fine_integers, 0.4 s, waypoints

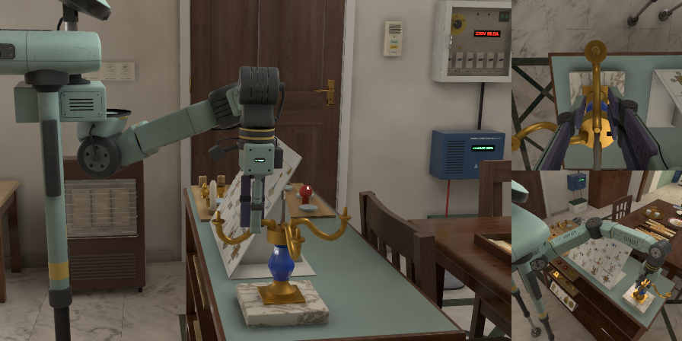R 460 -531 180, -2 0 -100, 13 99 -1, 30. Base. Camera 139 -1622 515, 28 94 -21, 96 -28 2
45986,-53129,17981,-2039,-31160,76,3000,0,0,0

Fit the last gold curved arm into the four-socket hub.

46673,-48593,21704,-827,-31239,112,3002,-27,-11,0
